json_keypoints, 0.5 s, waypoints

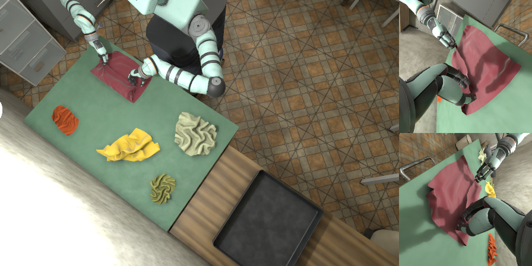R 519 -150 39, 33 -10 -94, 22 97 -3, 11, tips 13 32 102, 18 55 104, 4 58 105. L 519 83 39, 34 7 -94, -21 98 0, 23, tips 13 -22 104, 18 -57 106, 3 -57 106. Base. Camera 797 667 1245, -20 -15 -97, -57 82 -1
{"right": {"points": [479.2, -137.6, 151.1, 515.5, -165.2, 39.0, 522.5, -134.7, 38.2], "thumb": [13.5, 32.5, 102.3], "index": [17.7, 54.9, 104.1], "middle": [3.5, 57.9, 104.6]}, "left": {"points": [478.6, 74.4, 151.1, 514.8, 104.1, 38.6, 523.7, 62.3, 38.6], "thumb": [12.7, -21.8, 104.4], "index": [18.0, -57.1, 105.6], "middle": [3.4, -57.2, 105.6]}, "base": [0.0, 0.0, 0.000]}

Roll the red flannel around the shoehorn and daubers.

{"right": {"points": [480.1, -137.9, 150.5, 517.2, -162.5, 38.3, 522.7, -138.0, 37.6], "thumb": [13.1, 35.2, 102.0], "index": [17.7, 52.2, 103.7], "middle": [3.6, 54.9, 103.5]}, "left": {"points": [478.9, 74.4, 150.1, 515.1, 104.2, 37.6, 524.0, 62.5, 37.4], "thumb": [12.7, -21.4, 104.6], "index": [17.6, -57.4, 105.6], "middle": [3.7, -57.4, 105.5]}}
